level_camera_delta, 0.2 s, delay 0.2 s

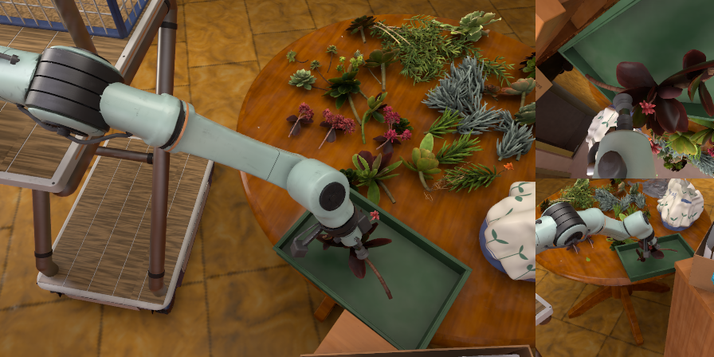R 186 715 287, 51 83 -25, -44 50 75, 0. Camera 1564, 0 84 54, 100 0 0

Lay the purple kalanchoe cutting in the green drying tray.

R501501501500500500500
